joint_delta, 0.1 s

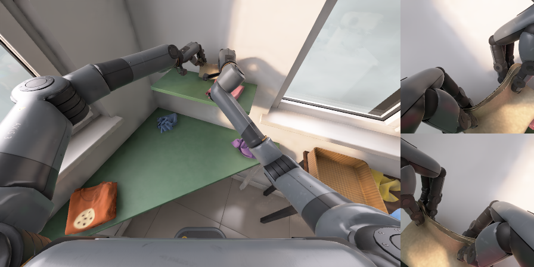R joints 42 15 -25 86 -25 -51 56, 773 -97 1239, 73 1 -68, 68 -10 73, 0, tips 16 36 124, 24 51 125, 6 51 126, -13 48 121. L joints 84 42 -74 67 125 -6 -32, 812 -12 1244, 51 -52 -68, -49 47 -73, 0, tips 17 -35 125, 24 -51 125, 6 -51 126, -13 -47 121. Torso joints 772. Base. Head 0 50. Camera 128 0 1522, 64 0 -77, 0 -100 0

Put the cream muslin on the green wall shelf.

R480504486533492482506500t504532485i498480491m500489493r500500500 L511540457560515536516500t504466485i498520491m500512493r500500500 B500500500
